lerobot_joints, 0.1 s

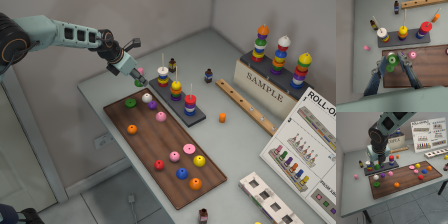R joints 2 42 19 89 -37 24 33, 707 119 154, 49 5 -87, 11 -99 1, 40. Torso joints 374. Camera 197 -749 1091, 39 53 -75, 80 -60 -1
{"j1.pos": 2.2, "j2.pos": 42.5, "j3.pos": 19.3, "j4.pos": 89.2, "j5.pos": -37.3, "j6.pos": 24.4, "j7.pos": 33.4, "grip.pos": 29, "t1.pos": 373.7}

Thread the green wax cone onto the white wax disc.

{"j1.pos": 2.4, "j2.pos": 46.7, "j3.pos": 22.6, "j4.pos": 76.8, "j5.pos": -34.8, "j6.pos": 32.4, "j7.pos": 28.2, "grip.pos": 26, "t1.pos": 373.7}
